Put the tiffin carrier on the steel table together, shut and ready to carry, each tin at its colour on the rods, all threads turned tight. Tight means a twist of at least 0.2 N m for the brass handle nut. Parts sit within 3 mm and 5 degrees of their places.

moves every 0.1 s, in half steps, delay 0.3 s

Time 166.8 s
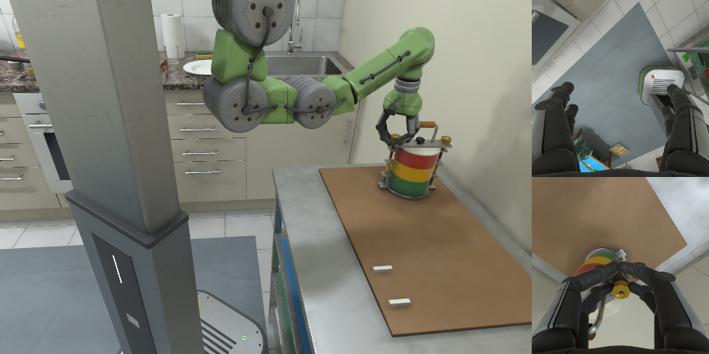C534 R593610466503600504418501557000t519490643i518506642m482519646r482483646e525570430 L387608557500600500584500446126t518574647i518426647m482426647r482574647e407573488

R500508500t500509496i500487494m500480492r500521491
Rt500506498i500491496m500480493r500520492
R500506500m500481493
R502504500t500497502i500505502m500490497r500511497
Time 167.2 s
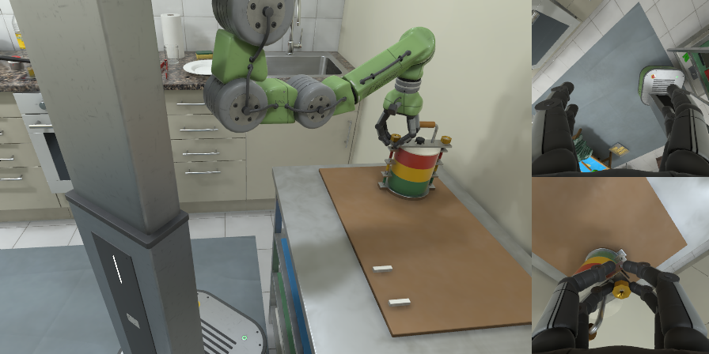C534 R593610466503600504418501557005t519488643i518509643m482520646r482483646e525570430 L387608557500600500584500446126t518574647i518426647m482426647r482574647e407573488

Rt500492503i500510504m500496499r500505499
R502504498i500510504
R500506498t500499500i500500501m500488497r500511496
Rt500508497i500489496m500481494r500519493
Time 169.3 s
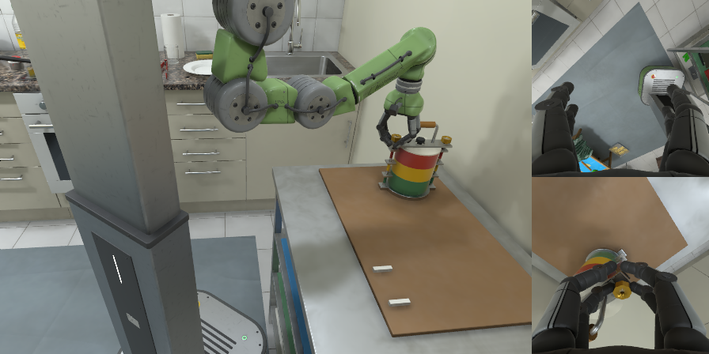C534 R593610465503600504418500557010t519485645i518511645m482521646r482484646e525570430 L387608557500600500584500446126t518574647i518426647m482426647r482574647e407573488

R500506498t500507497
R498506498t500503499i500495498
R498508498t500496502i500504503m500489497r500510497
Rt500492503i500510504m500496499r500504499
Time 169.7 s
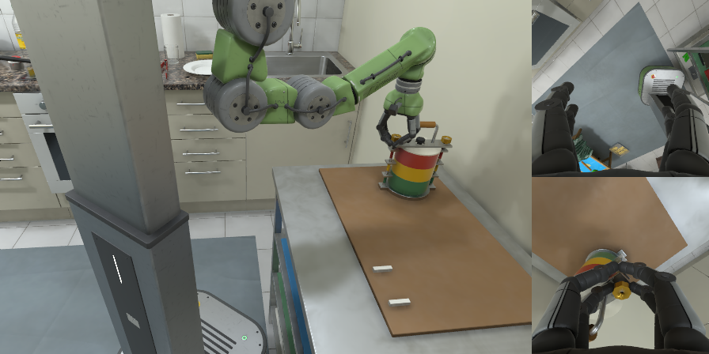C534 R593610465503600504418501557000t519492643i518504641m482520646r482484646e525570430 L387608557500600500584500446126t518574647i518426647m482426647r482574647e407573488

R494504495
R492504497t500500499i500501500m500489497r500511497
Rt500508496i500490495m500481493r500519492
R494502499t500510496i500487494m500480492r500521491
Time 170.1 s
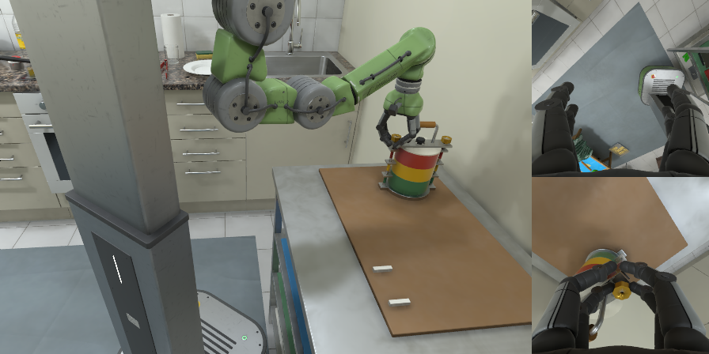C534 R593610465504600504418501557010t519485645i518511644m482520646r482483646e525571429 L387608557500600500584500446126t518574647i518426647m482426647r482574647e407573488

R496502500t500506498i500491496
R498504500
Rt500496502i500504502m500491497r500512496
R498506500t500492503i500510504m500497499r500505499
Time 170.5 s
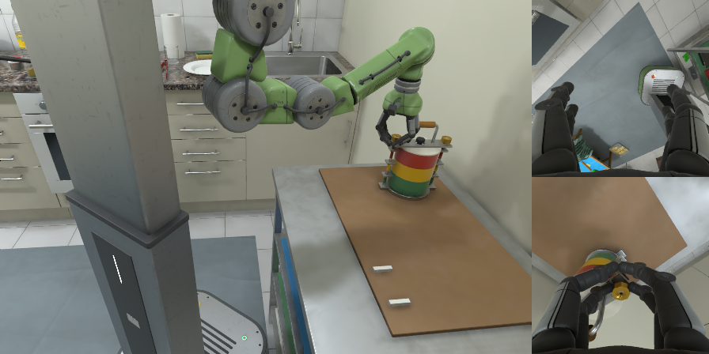C534 R592610465503600503418501557000t519491642i518504641m482518646r482483646e525571429 L387608557500600500584500446126t518574647i518426647m482426647r482574647e407573488

hold
Rt500501500i500501500m500489497r500512496
R494506499t500508497i500489495m500482493r500520492
R494504503t500510496i500487494m500481492r500521491
R498504502t500506497i500491496
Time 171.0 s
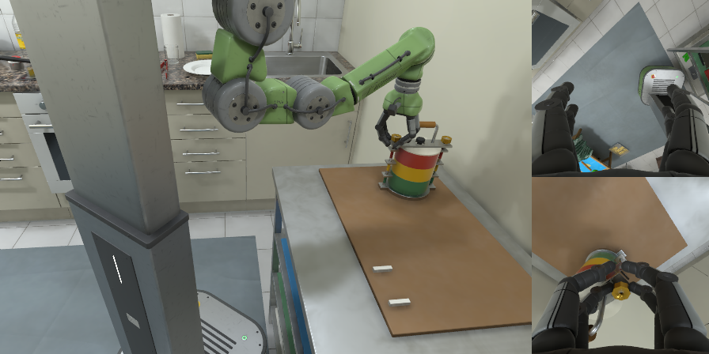C534 R592610465504600504418501558012t519484645i518512644m482520646r482482646e525571429 L387608557500600500584500446126t518574647i518426647m482426647r482574647e407573488

Rt500503499m500482493r500521492
R500506500t500496501i500505502m500491497r500512496
Rt500492503i500510504m500497499r500506499
R498508500i500510504
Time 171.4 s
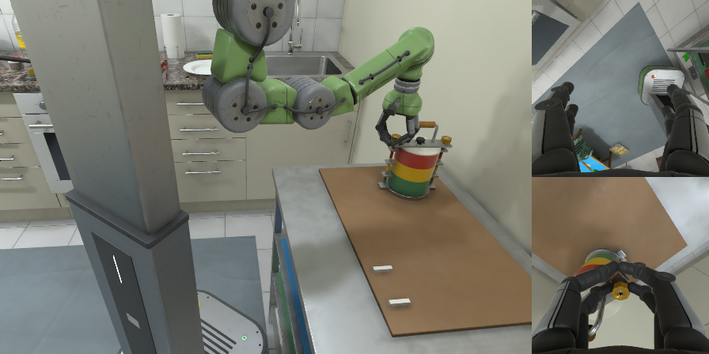C534 R592610465503600503418501558000t519491643i518504641m482518646r482482646e525571430 L387608557500600500584500446126t518574647i518426647m482426647r482574647e407573488

R498506502t500500501i500500501m500489496r500512496
R496504504t500508497i500489496m500482494r500519493
R498504502t500510496i500487494m500481493r500521492
R498506500
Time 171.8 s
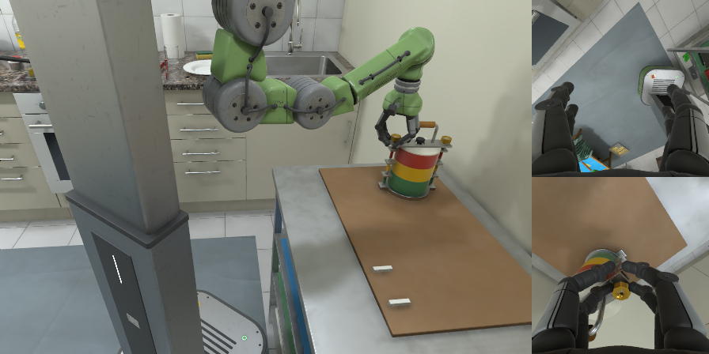C534 R592610466504600504418501558012t519484645i518512644m482520646r482482646e525571430 L387608557500600500584500446126t518574647i518426647m482426647r482574647e407573488

Rt500503499i500496498
R498508500t500496501i500505502m500491497r500512496
Rt500492503i500511504m500497499r500506499
R498506502
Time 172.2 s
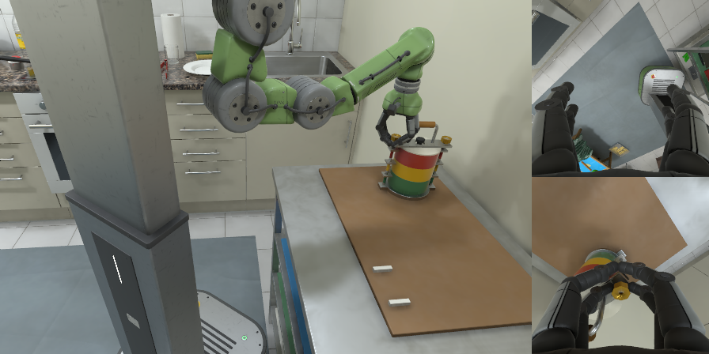C534 R592610466504600503418501558000t519491643i518504641m482518646r482482646e525571430 L387608557500600500584500446126t518574647i518426647m482426647r482574647e407573488

R498504504t500501500i500501500m500490497r500512496
R500504502t500508497i500489496m500482494r500520493
R500506500t500510496i500487495m500481493r500521492
Rt500506497
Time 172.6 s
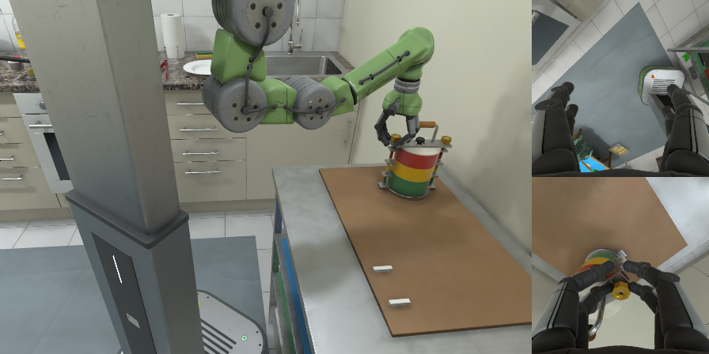C534 R592610466504600503418501558012t519485645i518513644m482519646r482482646e525571430 L387608557500600500584500446126t518574647i518426647m482426647r482574647e407573488

hold
Rt500496502i500504502m500490497r500511497
R500504502t500492503i500510504m500497499r500505499
hold
Rt500500499i500501500m500490497r500512496
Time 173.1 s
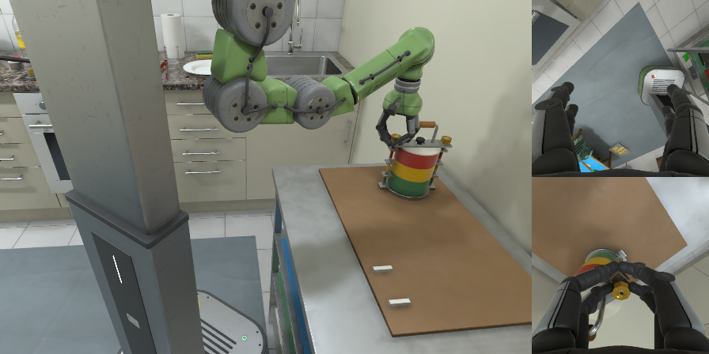C534 R593610466504600504418501558000t519491643i518504642m482519646r482483646e525571430 L387608557500600500584500446126t518574647i518426647m482426647r482574647e407573488

R500506500t500508496i500490495m500482493r500519492
Rt500510496i500487494m500480493r500521492
R498508500t500506498i500491496
R500506500m500481493
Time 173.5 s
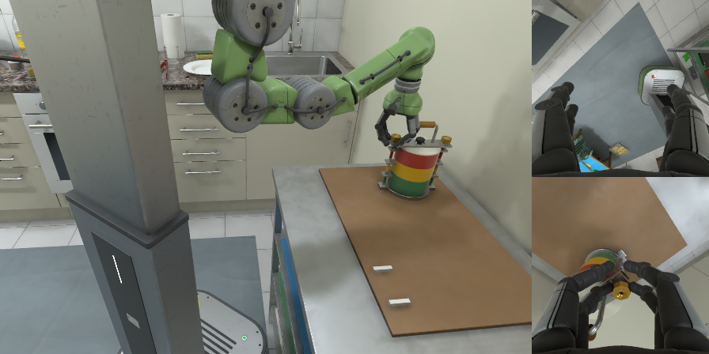C534 R593610466503600504418501558005t519488644i518509643m482519646r482483646e525571430 L387608557500600500584500446126t518574647i518426647m482426647r482574647e407573488

R502504502t500496502i500504502m500490497r500511497
R500504502t500492503i500510504m500496499r500505499
R500504500m500496499
R500506500t500501500i500501500m500489497r500512496
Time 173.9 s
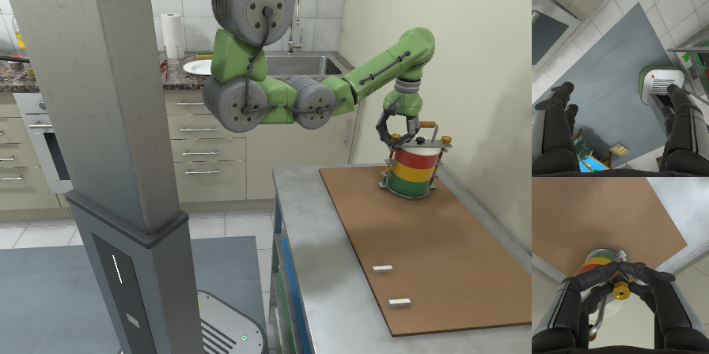C534 R593610466503600504418501558000t519491643i518505642m482519646r482483646e525571430 L387608557500600500584500446126t518574647i518426647m482426647r482574647e407573488

Rt500508496i500489495m500481493r500519492
R500508500t500510496i500487494m500480492r500520492
R500506500t500506498i500491496
R502502502i500496498m500481493
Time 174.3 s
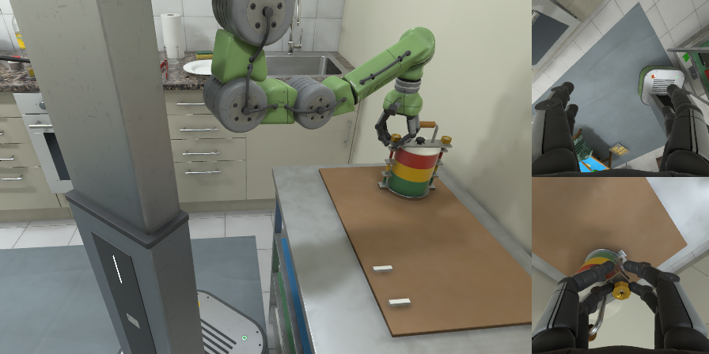C534 R593610466503600504418501557008t519486645i518511644m482520646r482483646e525571430 L387608557500600500584500446126t518574647i518426647m482426647r482574647e407573488

R502504500t500496502i500504502m500490497r500511497
Rt500492503i500510504m500496499r500505499
hold
Rt500500499i500501501m500489497r500512497
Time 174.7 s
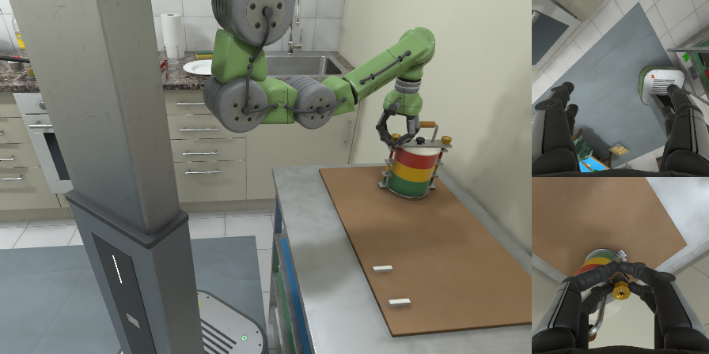C534 R593610466503600504418500557000t519492643i518504641m482519646r482483646e525571430 L387608557500600500584500446126t518574647i518426647m482426647r482574647e407573488

Rt500508496i500490495m500481493r500519493
Rt500509496i500487494m500480492r500520492
hold
R500502500i500496498
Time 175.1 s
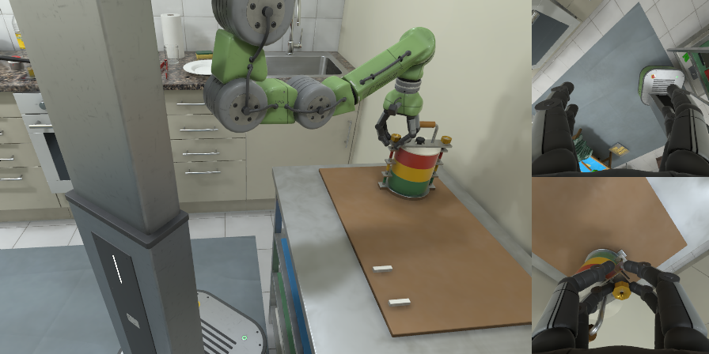C534 R593610466503600504418501557005t519488644i518509643m482520646r482484646e525571430 L387608557500600500584500446126t518574647i518426647m482426647r482574647e407573488

hold
Rm500480493
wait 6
Rt500501500i500499500m500483494r500516494
Rt500493502i500509503m500493497r500505497
Rt500485504i500519505m500503500r500494500
Rt500484504i500520505m500506501r500491501
Ri500515503m500507501r500490501
Rr500491501
